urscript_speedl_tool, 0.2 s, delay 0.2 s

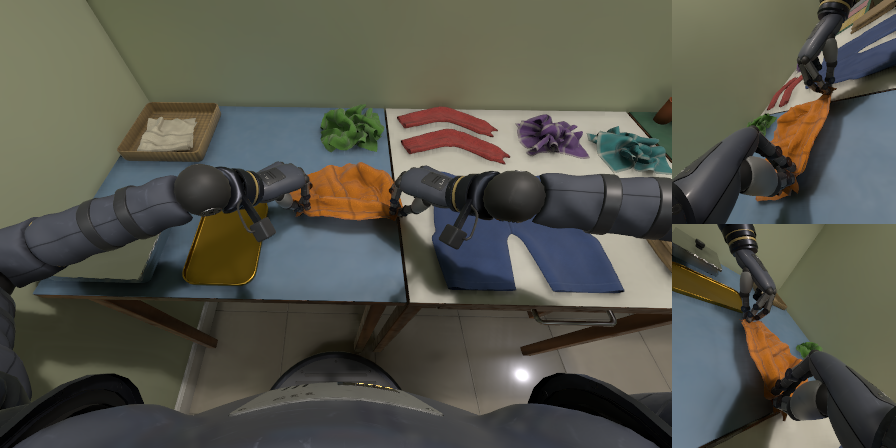R 129 462 335, -19 97 18, -68 -26 69, 0, tips 15 39 125, 25 49 125, 7 51 127, -10 43 56, -22 42 51. L -71 464 347, 19 97 18, -69 26 -68, 0, tips 14 -39 126, 24 -50 126, 6 -51 126, -10 -43 56, -22 -42 51. Base. Head 0 57. Camera 516, 0 84 54, 100 0 0

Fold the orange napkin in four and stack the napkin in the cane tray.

speedl(in_tool([0.000, 0.000, 0.000, 0.00, 0.00, 0.00]), a=5) # right
rq_move(255) # right
set_thumb([0.000, 0.000, 0.000]) # right
set_index([0.000, 0.000, 0.000]) # right
set_middle([0.000, 0.000, 0.000]) # right
set_ring([0.000, 0.000, 0.000]) # right
set_little([0.000, 0.000, 0.000]) # right
speedl(in_tool([0.000, 0.003, 0.000, 0.00, 0.00, 0.00]), a=5) # left
rq_move(255) # left
set_thumb([0.000, 0.000, 0.000]) # left
set_index([0.000, 0.000, 0.000]) # left
set_middle([0.000, 0.000, 0.000]) # left
set_ring([0.000, 0.000, 0.000]) # left
set_little([0.000, 0.000, 0.000]) # left
set_base([0.000, 0.000, 0.00])
set_head([0.00, 0.00])
